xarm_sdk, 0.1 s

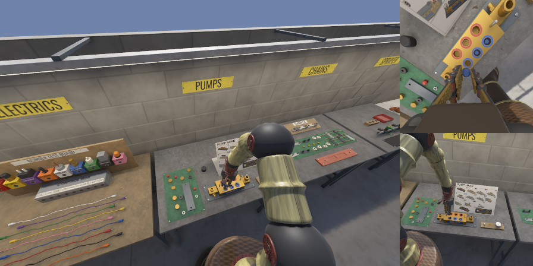R 505 40 142, 0 1 -100, -44 -90 -1, 22. Base. Camera 59 197 1058, 72 5 -69, 7 -100 0
arm.set_servo_cartesian([505.4, 40.1, 142.5, -179.5, 0.2, -26.0])
arm.set_gripper_position(141)
base.move(0.0, 0.0, 0.0)

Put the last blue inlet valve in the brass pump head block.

arm.set_servo_cartesian([510.8, 31.6, 107.5, -179.9, -0.1, -24.3])
arm.set_gripper_position(111)
base.move(0.0, -0.1, 0.0)
